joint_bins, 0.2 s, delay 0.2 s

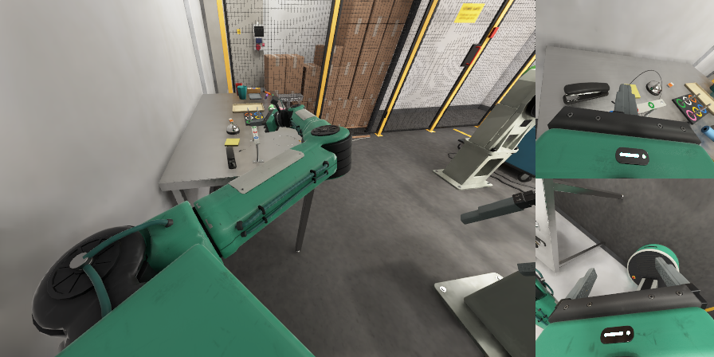R joints 85 49 -62 112 -72 89 -114, 519 -153 1002, 0 45 -89, 0 -89 -45, 110. L joints 96 -14 106 60 2 61 -77, 682 606 972, -28 91 -29, 92 34 19, 0. Torso joints 494. Camera 122 54 1295, 59 49 -64, 64 -77 0

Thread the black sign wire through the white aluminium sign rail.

128 128 128 128 128 128 128 255 128 128 128 128 128 128 128 0 128
